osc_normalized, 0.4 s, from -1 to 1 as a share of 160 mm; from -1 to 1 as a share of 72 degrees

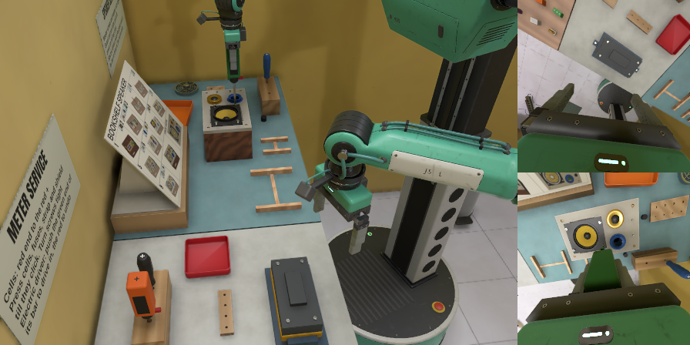R 413 -485 302, 0 0 -100, -36 -93 0, 42. L 549 291 333, 0 0 -100, 0 -100 0, 110. Base. Camera 938 737 963, -34 -68 -65, -89 46 -1

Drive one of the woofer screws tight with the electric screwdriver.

[-0.002, -0.004, -0.012, 0.000, 0.000, 0.000, 0.42, 0.000, 0.000, 0.000, 0.000, 0.000, 0.000, -1.00, 0.000, 0.000, 0.000]
